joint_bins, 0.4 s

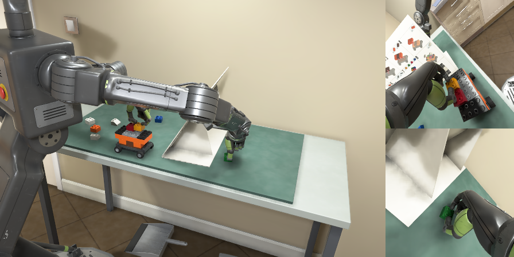R joints 80 52 -113 66 128 -28 -48, 572 -343 27, 0 0 -100, 79 61 0, 11, tips 18 28 106, 18 65 107, 7 43 74, -10 40 66, -22 39 59. L joints 56 25 -72 114 55 -67 12, 374 -48 120, 0 -1 -100, -35 94 0, 8, tips 18 -31 107, 18 -63 108, 6 -45 64, -10 -43 56, -22 -42 51. Torso joints 459. Base. Camera -330 -966 693, 66 60 -45, 69 -73 4

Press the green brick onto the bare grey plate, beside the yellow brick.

128 128 128 127 128 128 128 30 128 128 128 127 128 128 128 128 128 128 128 128 128 128 128 125 129 127 126 126 131 126 0 128 127 127 128 128 128 128 128 127 128 128 128 128 128 128 128 128 128 128
